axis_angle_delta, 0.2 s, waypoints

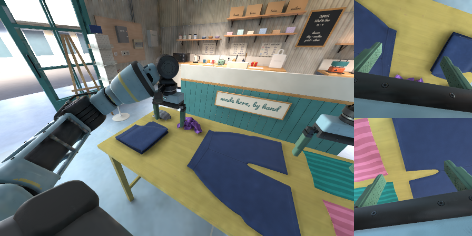R 559 -214 1114, 0 0 -100, 0 100 0, 110. L 519 271 1119, 0 0 -100, 0 100 0, 110. Base. Head 29 32. Camera 168 43 1385, 75 41 -52, 48 -88 0

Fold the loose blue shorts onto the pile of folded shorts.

right position: 0.0 0.0 0.0
left position: 0.0 0.0 0.0
base: 1.3 2.2 -0.5
head: -0.1 0.0
